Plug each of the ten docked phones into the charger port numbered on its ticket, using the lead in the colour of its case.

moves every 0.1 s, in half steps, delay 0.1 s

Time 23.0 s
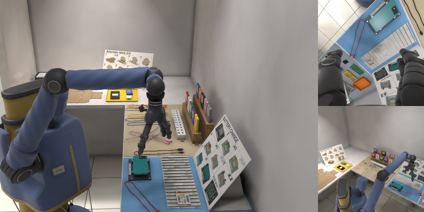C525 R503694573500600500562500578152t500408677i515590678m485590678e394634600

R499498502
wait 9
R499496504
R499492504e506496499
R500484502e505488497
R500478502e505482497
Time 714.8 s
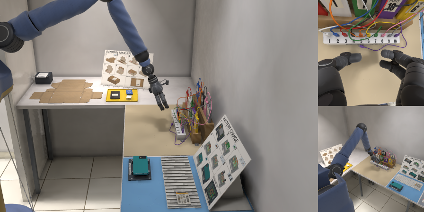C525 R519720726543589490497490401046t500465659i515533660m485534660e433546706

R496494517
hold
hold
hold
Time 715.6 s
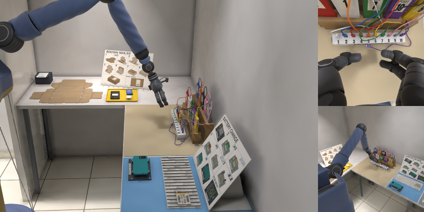C525 R519719733543590489496490401046t500465659i515533660m485534660e433547707

hold
hold
hold
hold
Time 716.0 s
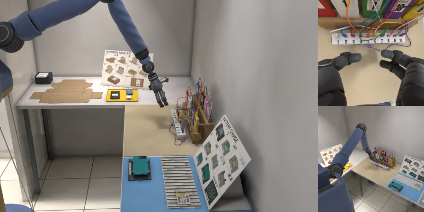C525 R519719732543590489496490401046t500465659i515533660m485534660e433547707

R506522501
R516552500501500498500
R522582499
R523594501
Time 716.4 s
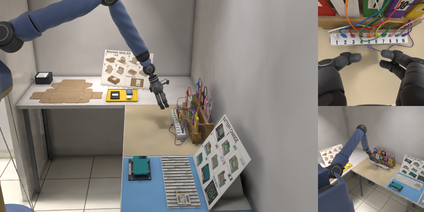C525 R521725733543590489496490401046t500465659i515533660m485534660e436553707

R512588499
R501568498501500498500
R497534497
hold
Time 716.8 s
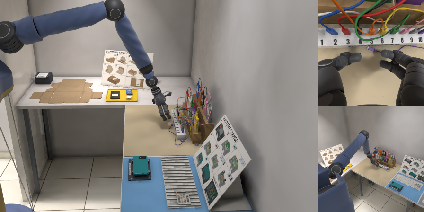C525 R525744733544589489496490401046t500465659i515533660m485534660e442571707

R496494501
hold
R499498494
R503498468
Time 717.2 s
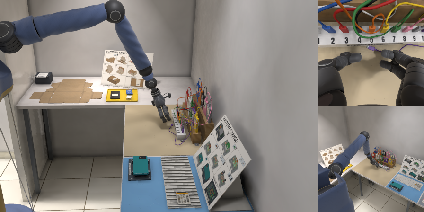C525 R524746733544589490496491401046t500465659i515533660m485534660e442572706

R504498441500500502500e505508480
R506498431e506508476
R504498433500500502500e506510476
R504498439e507512478
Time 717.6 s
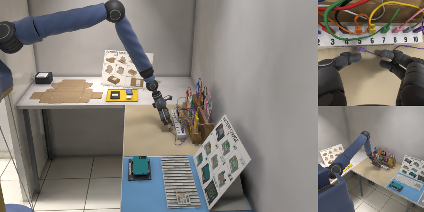C525 R526746723543590490496491401046t500465659i515533660m485534660e442571703

R505500445500502502500e506514482
R504498450e507516480
R505500452e507518480
R505506462500500502500
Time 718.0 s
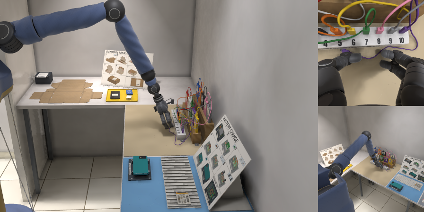C525 R528747711542590490495491401046t500465659i515533660m485534660e443570699

R507514471
R508520482
R507522494
R504512499
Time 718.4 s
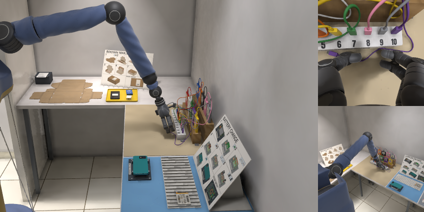C525 R530750705541591490495491401046t500465659i515533660m485534660e444573696

R500502498
R498494499500500500500
hold
hold
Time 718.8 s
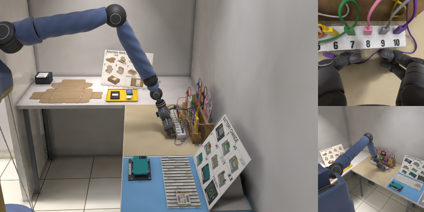C525 R531753705541591490495491401046t500465659i515533660m485534660e445576695

hold
R498498499
R496498499
R496498499
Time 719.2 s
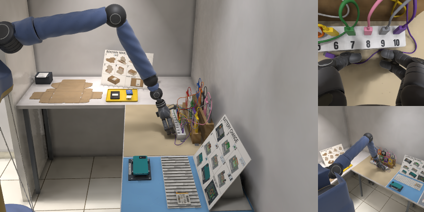C525 R531753705541591490495491401046t500465659i515533660m485534660e445576695

hold
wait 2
R498500499
R498504499
R498504499
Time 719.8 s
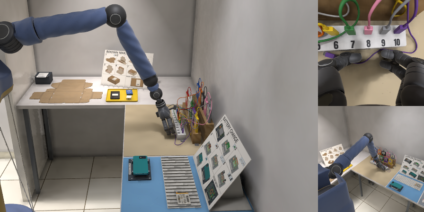C525 R531753705541591490495491401046t500465659i515533660m485534660e445576695

R498502499
R498494499
hold
hold
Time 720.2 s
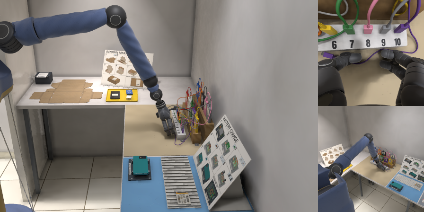C525 R531754705540591489495490401046t500465659i515533660m485534660e445577695

hold
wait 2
R496498501
R496502501
R498502499
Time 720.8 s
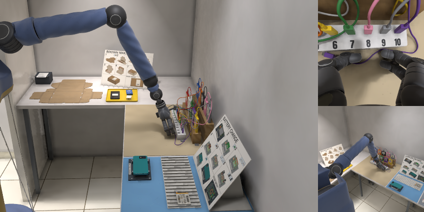C525 R531754705541591490495491401046t500465659i515533660m485534660e445577695

R498502499
hold
Rt500500499m500500501
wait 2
R485500499m500500502
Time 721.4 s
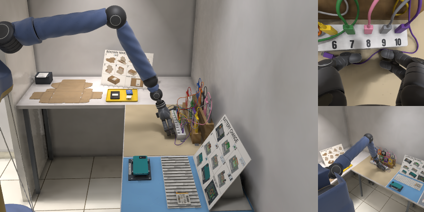C525 R531754705540591489495490401046t500465658i515533660m485533659e445578695

R473498498
R463498499
R456500498m500501502
R450500498
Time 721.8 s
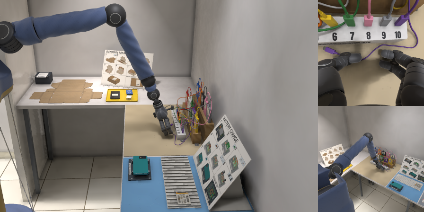C525 R525754705541591489495490401045t500465658i515533660m485532660e445575695

R448500498m500502502
R448500498
R450502496
R458502496m500502502
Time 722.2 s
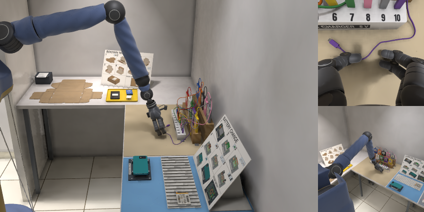C525 R515754704541591489495491401045t500465658i515533660m485533660e444572697

R467502498
R481502498
hold
Rm500503502
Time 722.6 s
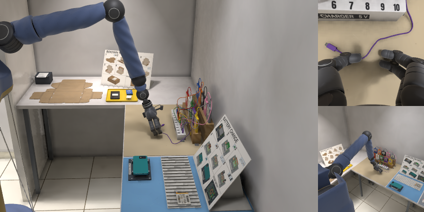C525 R510754704541591489495490401046t500465658i515533660m485533660e443570697

hold
R494498499502502500500t500503501i500496500m500497501
R494478501504506499500t500510500i500488500m500488500
R497460505508514500500t500512500i500488500
R499460515521542503500t500502500i500500499m500499499e499484478
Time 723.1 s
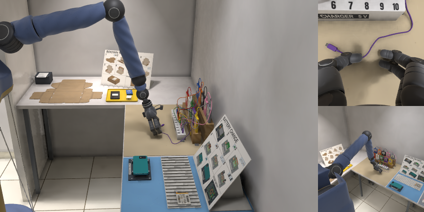C525 R510753704540591489494491401042t500467659i515531660m485532661e443568698

R501476522533572508500t500503499i500500499m500499499e507504453
R504490524535588510500t500501500i500497500m500497500
R503496522533590510500i500496501
R503498520530590511500t500503500i500496500
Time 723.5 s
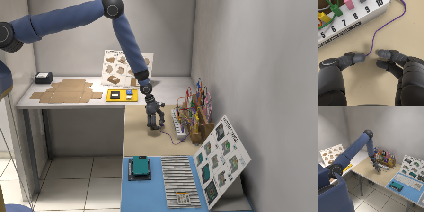C525 R510747709531595492449509415027t500475658i515524659m485524660e443565690

R501498522528592514500t500502499i500499499m500498499
R501498522524592515500t500502500i500499500m500499500
R501500520520592514500i500498500m500498500
R501502520516594515500i500499501m500500501
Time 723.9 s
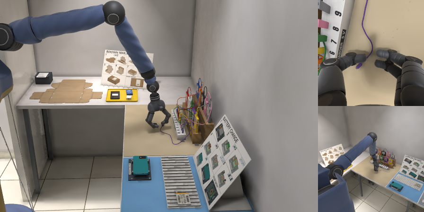C525 R511748714516599495405514471021t500478658i515521659m485520660e445571678

R502502524514592515500m500501500
R503504530510576514500m500501500
R502504534505558511500
R499502523501532506500
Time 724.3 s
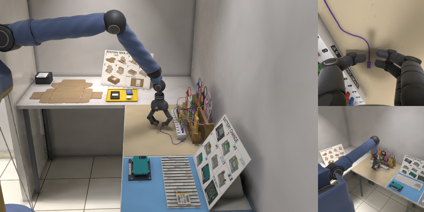C525 R511749719505600498405505531020t500478658i515520660m485520660e447581671

R498496507500510502500
hold
hold
hold
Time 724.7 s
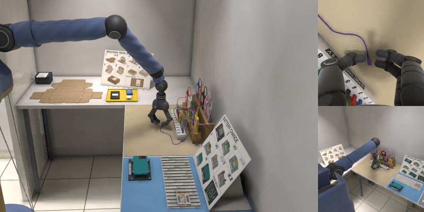C525 R511750723500600499413500550020t500478658i515520660m485521660e448585671

R498498499
R502498501502492500500t500501500i500499500m500499500
R512498505502480500500t500503499i500497499m500497499
R514504505502474500500t500501500i500499500m500499500
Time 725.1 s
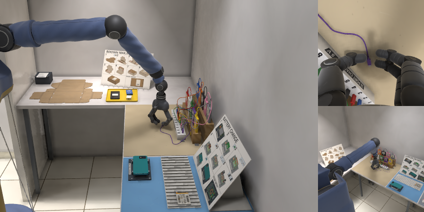C525 R512750723500600500412500547020t500478658i515520660m485520660e448586671

R509516504500474500500t500503499i500497499m500497499
R505518503500480498500t500501500i500499500m500499500
R500518498501490498500t500503499i500497499m500497499
R498514499t500500501i500499500m500499500
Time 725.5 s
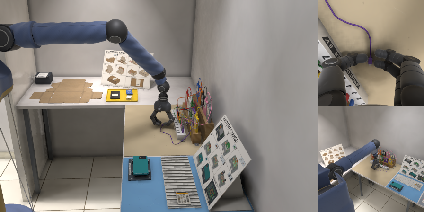C525 R515754725500600500405500531014t500481658i515518660m485518659e448592671

R496512499t500502499i500497499m500498499
R495508497500500500500t500499501i500501501m500501501
R495506497
R497504497t500498502i500503502
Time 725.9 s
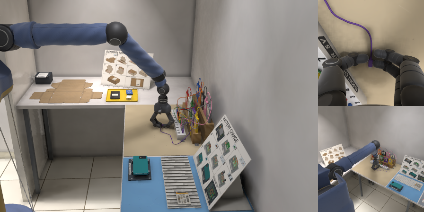C525 R515756725500600501405500530011t500482657i515516658m485516659e449594671

Rm500502502
Ri500503502
R495504497t500497503i500503503m500502502
Ri500504503
R495502497t500503502i500497502m500497502
R495500497t500504501m500496501
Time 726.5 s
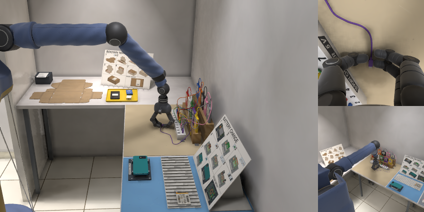C525 R515756725500600501404500530012t500482658i515516659m485517659e449595671

Ri500496500m500495500
R495500497t500504500i500495500m500495500
Rt500499500i500495500m500499500
R495498497i500495500m500501500
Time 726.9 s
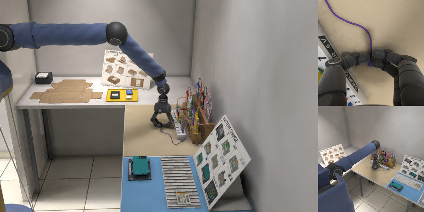C525 R515756725500600501405500530003t500486659i515511660m485513660e449594671

Rt500500499i500501500m500499500
Rt500503499i500500499m500497499
hold
hold
Rt500502499i500499500m500497499
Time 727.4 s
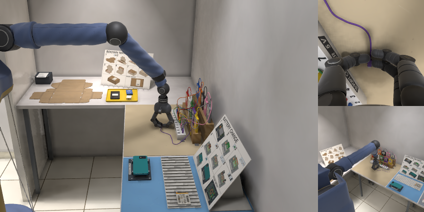C525 R515756725500600501405500530001t500487658i515509659m485512660e449594671

Rt500503499
hold
Rt500502499
Rt500502499i500499500m500496499
Rt500503499
hold
R497490497t500504498i500498499m500495498
R495482497
R496468499t500505498i500497499m500494498
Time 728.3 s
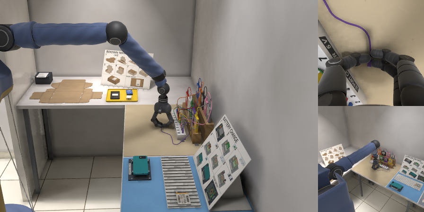C525 R515755724500600501405500530000t500488658i515507659m485512660e449593671

R496456499t500505497
R497444497501480494500
R501430496501450487500t500506497i500498499m500493497
R506426490499428480500i500497499
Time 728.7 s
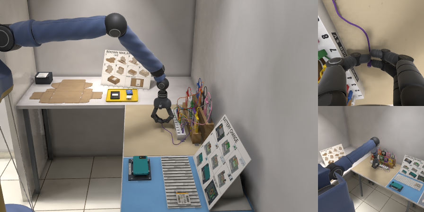C525 R515746724503600501402503519000t500488658i515506659m485511660e447583672

R513432485498420474500t500507496i500497498
R520440481497420470500
R528446479494420466500
R529452476489424462500
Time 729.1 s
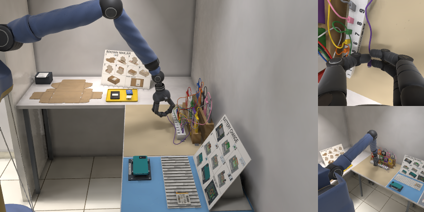C525 R520732722522597506411522460000t500488658i515506658m485512661e443562676

R531456474485428456500
R531456474482430453500e488472536
R531456474479434447500
R531458474475442440500
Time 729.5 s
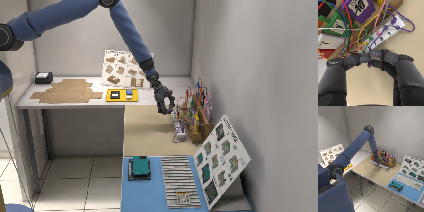C525 R528722717547587514456537418000t500488658i515506658m485512661e438550683

R533458474472448435500
R536458471471456431500
R540456470472462427500
R542458471474472426500e529580520
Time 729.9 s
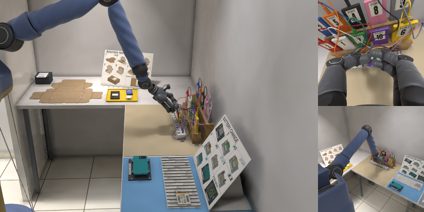C525 R537712712577560521506526404000t500488658i515506658m485512661e437549690

R542462471477482430500e534596498
R545464475480488433500e539610464
R563474481486492442500e537618458
R579488487493496454500e532622463
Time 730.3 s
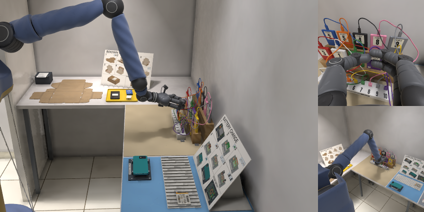C525 R548704708594521526527500404000t500488658i515505658m485512661e442564691

R573500497498498474500
R556506501
R530500503501500496500
hold
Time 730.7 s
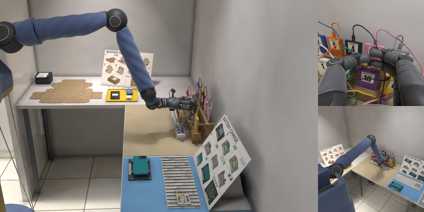C525 R563704708596507527527494404000t500488658i515505658m485512661e447580686

hold
hold
hold
R500502498501506498500
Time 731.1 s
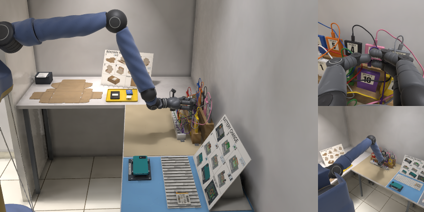C525 R563704708596506527527494404000t500488659i515505658m485512661e447581685

R498506499503512495500
R496508499505516495500
R494508499503514495500
R496506499
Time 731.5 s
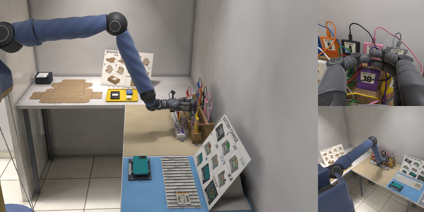C525 R563706708598503518519495402000t500488659i515505658m485512661e448584681

R498506499
R500502500
R498504499
R495506497
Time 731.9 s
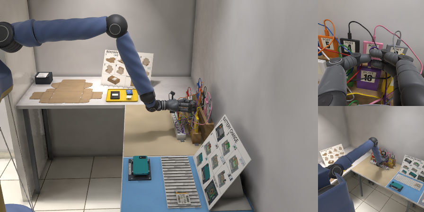C525 R563707708599502517517495402000t500488659i515505658m485512661e448586679

R495510497
R495512497
R495514497
R497516497
